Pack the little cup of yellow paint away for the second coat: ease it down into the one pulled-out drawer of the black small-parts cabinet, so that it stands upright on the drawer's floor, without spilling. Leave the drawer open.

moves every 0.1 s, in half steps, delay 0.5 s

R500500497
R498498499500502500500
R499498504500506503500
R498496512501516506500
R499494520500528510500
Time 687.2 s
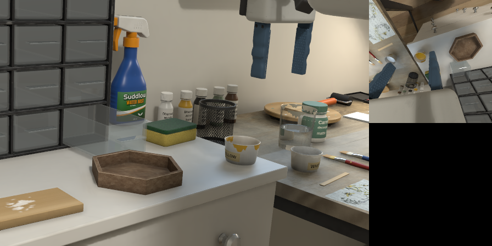C514 R532537482500600500429500429096e574432472

R501492527499540514500
R503494534496550517500
R505496538494558521500
R509498543492564522500
R512502546488572524500
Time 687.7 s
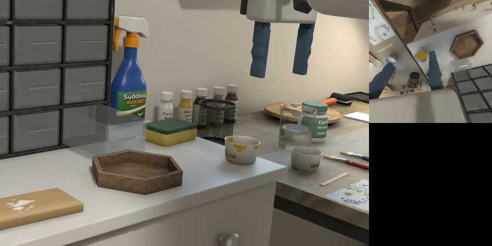C514 R531537483498600500425498434096e576433472

R514508543484578523500
R517516540480580525500
R518524535477580525500
R517532527473578524500
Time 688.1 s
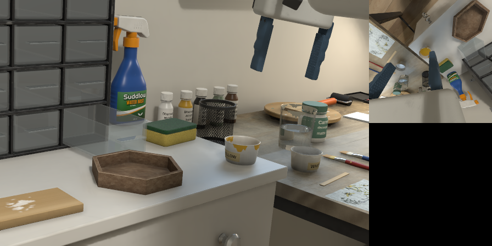C514 R532536490487599500409488460096e590440475

R513538519468576523500
R510542510465572521500e536598472
R505546504465566521500e524594471
R498544499466558519500e514584470
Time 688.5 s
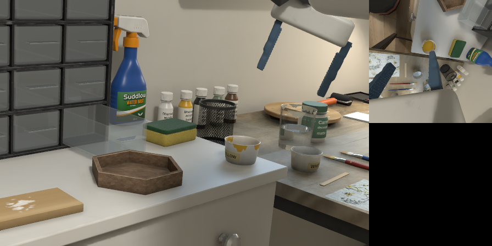C514 R535538501466594502409467524096e607455474

R495540493469550516500
R494536492473540511500
R492528491478530508500
R492520491485520506500
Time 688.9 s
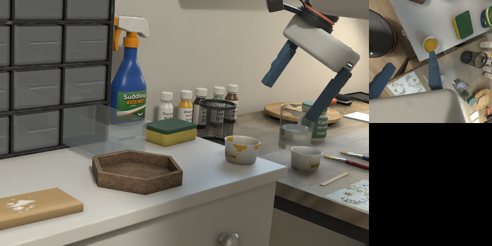C514 R539546506452588504446466577096e617477469

R497512495492512504500
hold
hold
hold
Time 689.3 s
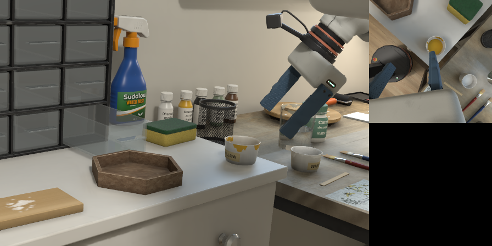C514 R538555505443582504484484597096e619493463

hold
R497498497
hold
R497498497
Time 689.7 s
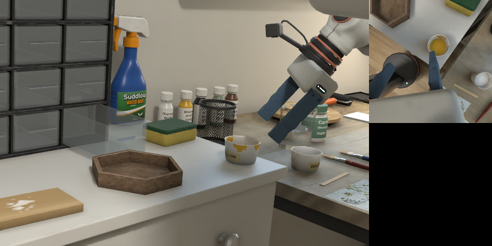C514 R537558504441580504495491599096e619497461

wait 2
R493506499500500500460
R487512500500500500460
R482520500500500500460
R474528500500500500460
R473532501500500500460
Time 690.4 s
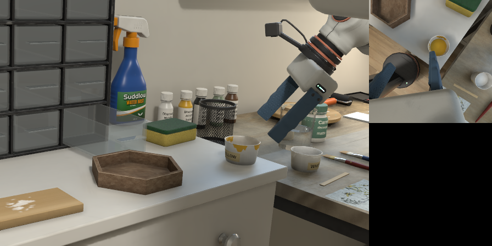C514 R537558504441581504495491599096e619497461

R474532500500500500468
R481530498
R488526495
R491520495
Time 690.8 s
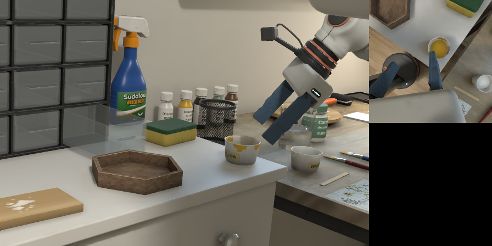C514 R535561504441580504495491599073e616504459

R493514496
R497508497
hold
hold
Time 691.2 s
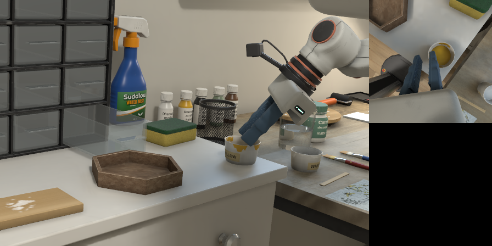C514 R530567504440580504494491599022e609515456

R498500499498500499478
hold
hold
hold
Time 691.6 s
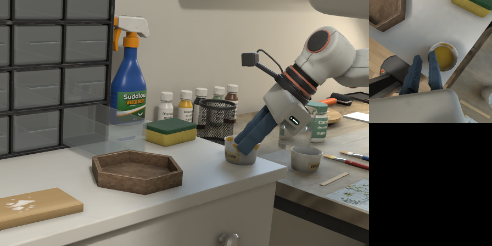C514 R528571504440580504495491599022e607517455

hold
hold
hold
hold
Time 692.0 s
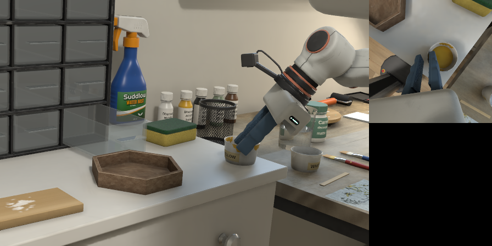C514 R529571504441581503495492600009e606518455

hold
hold
hold
R498492499
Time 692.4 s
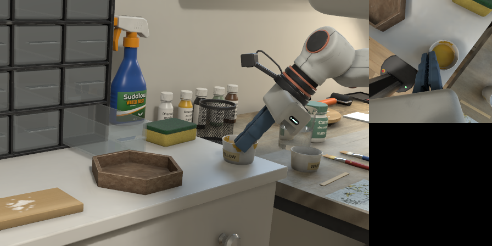C514 R528572504441581503495492600004e606518455

R496484499
R491472498
R486462499
R481456498
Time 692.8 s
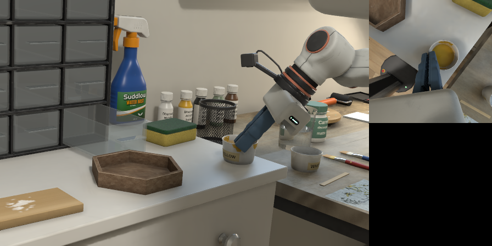C514 R528572504441581503495492600004e606518455

R475454495
R468456497502498501500
R463460498502496501500
R457466496500496500500
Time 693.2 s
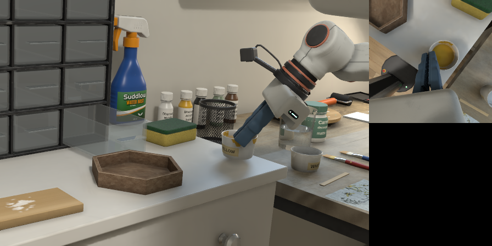C514 R528569504441581503495492600004e607516456

R453470495500496500500
R450478495
R450486495500496500500
R447490495500496500500
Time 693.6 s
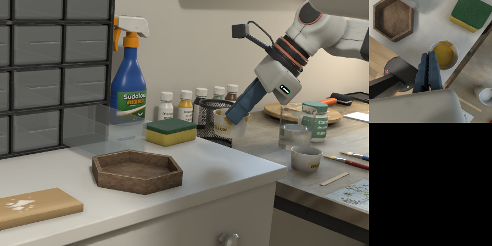C514 R523559503441581503494491599004e605515459

R443494494500496500500
R433498494502496501500
R423498494502494501500
R415498493500494500500
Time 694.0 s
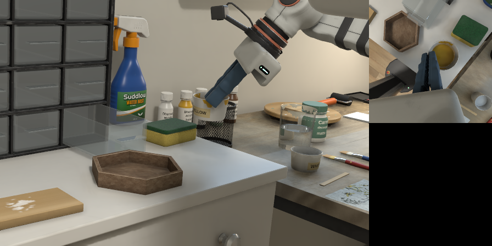C514 R513552503441581502492491599004e596519461

R413498493501494498500
R417498494
R425496493502496501500
R438496493
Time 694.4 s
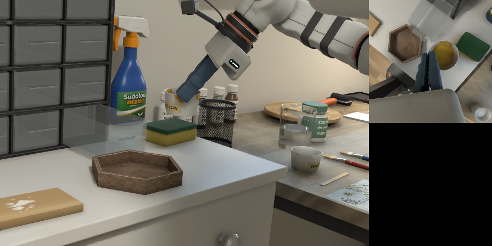C514 R500552502441580500488492599004e581523460

R453498495
R470498499
R484498497
R493498496
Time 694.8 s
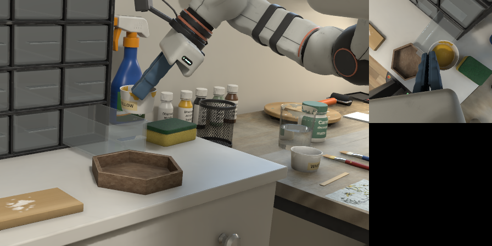C514 R481552501441581497484492598004e562522460

hold
hold
hold
hold
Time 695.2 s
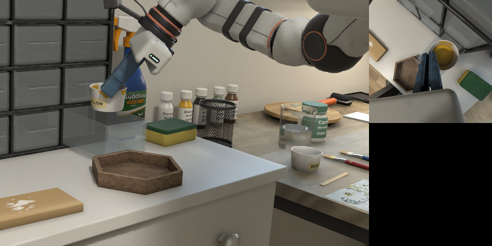C514 R470551500441581497482491598004e552519460

hold
hold
hold
hold
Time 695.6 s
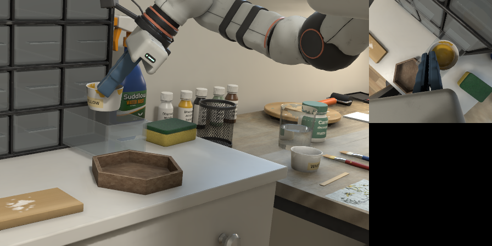C514 R469551500441580497483491598004e551518459

hold
hold
hold
hold
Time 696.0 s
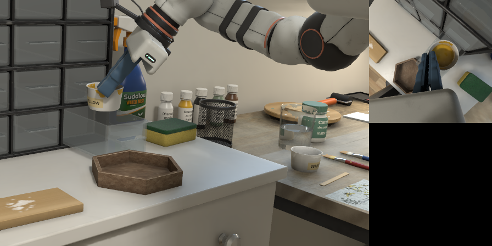C514 R469551500441580497483491598004e551518459

hold
hold
hold
hold
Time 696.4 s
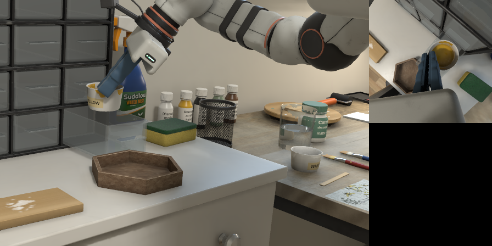C514 R469551500441580497483491598004e551518460

hold
hold
hold
hold
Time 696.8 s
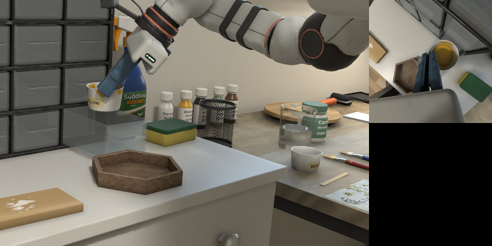C514 R469551500441580497483491598004e551518460

hold
hold
hold
hold
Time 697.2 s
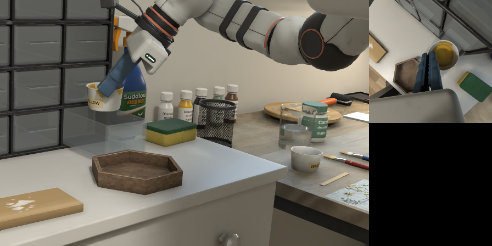C514 R469551500441580497483491598004e551518460

hold
hold
hold
hold
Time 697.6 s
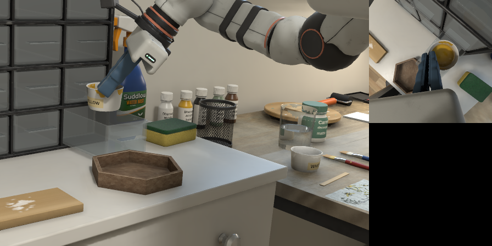C514 R469551500441580497483491598004e551518460

hold
hold
hold
hold
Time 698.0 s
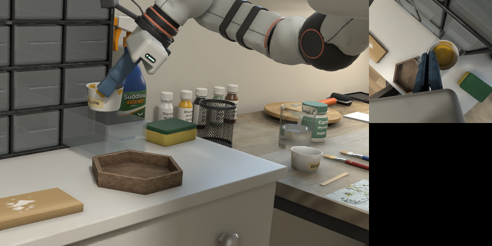C514 R469551500441580497483491598004e551518460

hold
hold
hold
R501502498
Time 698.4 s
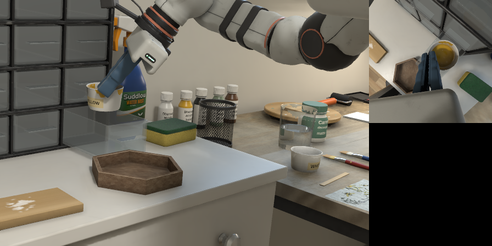C514 R469551500441580497483491598004e551518460

R501506498
R501514498
R501522498
R501528498
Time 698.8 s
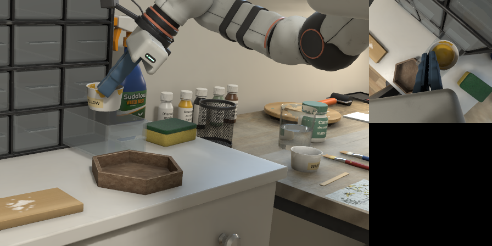C514 R469551500441580497483491598004e551518460

R498530499
R497530500
R500530500
R500530500
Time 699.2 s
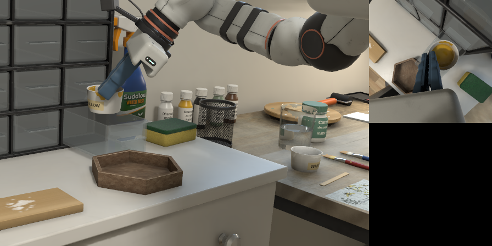C514 R469553501441580497482491598004e551518459

R498530499
R498522499
R501516498
R503510497
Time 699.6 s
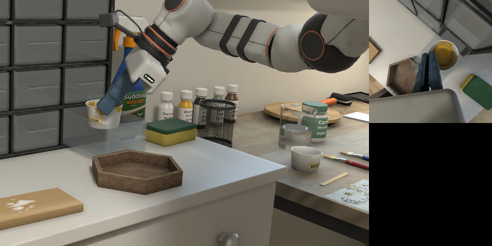C514 R469560501441580497482491598004e551519459

R500506497
R500504497
R500504497
hold
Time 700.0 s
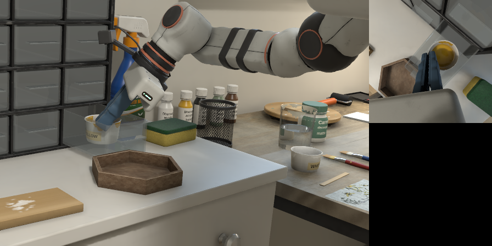C514 R468567501441580497482491598004e550519459

hold
R500502497498500499510
R500502497498500499506
hold
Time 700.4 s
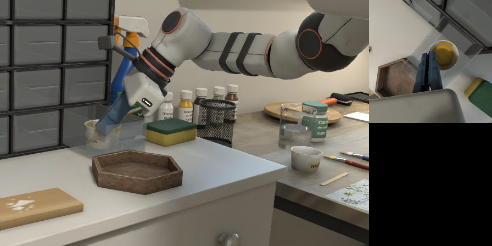C514 R468569501441580497483491598004e550519459

hold
hold
R501492498
R501482498
